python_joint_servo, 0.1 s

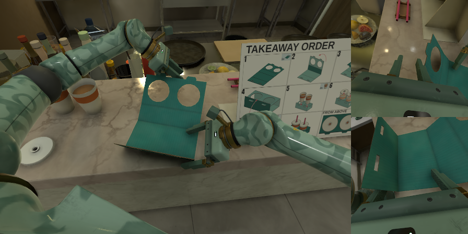R joints 68 21 -87 99 -98 51 -55, 362 100 16, -19 75 -64, 97 26 2, 110. L joints 67 46 -57 74 -99 77 -75, 593 229 95, 28 -66 -70, -93 -37 -2, 35. Torso joints 431. Base. Head 24 49. Camera 106 30 457, 60 27 -75, 40 -91 0
right.servo_j([1.181, 0.374, -1.520, 1.721, -1.709, 0.897, -0.966])
right.gripper.move(0.110)
left.servo_j([1.172, 0.797, -1.001, 1.287, -1.720, 1.351, -1.303])
left.gripper.move(0.035)
torso.move(0.431)
base.move(0.000, 0.000, 0.000)
head.move(0.416, 0.857)

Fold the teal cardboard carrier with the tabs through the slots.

right.servo_j([1.179, 0.348, -1.537, 1.666, -1.685, 0.938, -0.974])
left.servo_j([1.179, 0.872, -0.987, 1.432, -1.721, 1.371, -1.214])
left.gripper.move(0.036)
torso.move(0.430)
base.move(0.000, 0.000, 0.001)
